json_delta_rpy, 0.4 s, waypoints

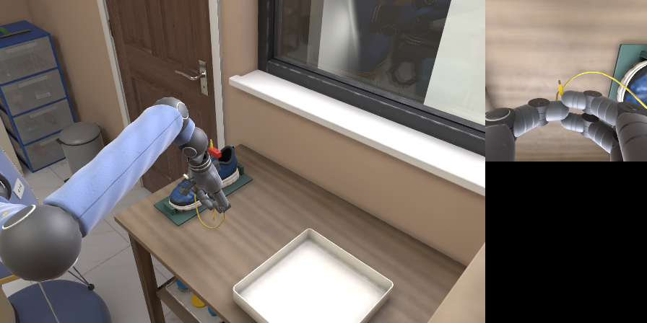R 677 -384 132, 21 10 -97, -27 96 4, 0, tips 0 -8 159, 15 4 161, -15 4 161. Base. Camera 374 -1256 961, 33 74 -59, 91 -42 -2

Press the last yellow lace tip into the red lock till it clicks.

{"arm": {"position": {"x": 79.4, "y": 99.4, "z": 65.4}, "rotation": {"roll": 13.7, "pitch": -4.2, "yaw": -24.9}, "thumb": {"thumb_x": 0.0, "thumb_y": 7.3, "thumb_z": -4.5}, "index": {"index_x": 0.0, "index_y": -6.5, "index_z": -3.5}, "middle": {"middle_x": 0.0, "middle_y": -7.0, "middle_z": -3.4}}}
